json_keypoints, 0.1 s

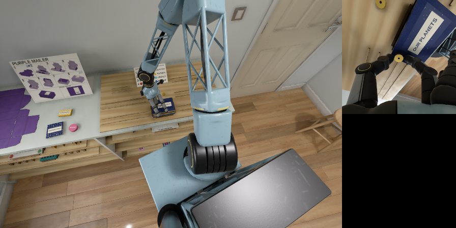R 567 36 92, 0 0 -100, -99 -17 0, 27, tips 0 -26 176, 30 125 157, 0 24 178, -30 125 157. Camera -1 173 940, 44 -21 -87, -44 -90 0
{"arm": {"points": [567.6, 36.0, 212.2, 590.7, 39.9, 92.1, 544.2, 31.9, 92.2], "thumb": [0.0, -26.2, 176.0], "index": [30.3, 124.5, 156.7], "middle": [0.0, 24.3, 178.4], "ring": [-30.3, 124.9, 156.7]}}

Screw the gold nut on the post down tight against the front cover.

{"arm": {"points": [567.5, 35.5, 212.1, 589.5, 44.5, 92.1, 545.6, 27.2, 92.1], "thumb": [0.0, -26.2, 175.9], "index": [30.3, 123.9, 157.3], "middle": [0.0, 24.1, 178.3], "ring": [-30.3, 124.3, 156.4]}}
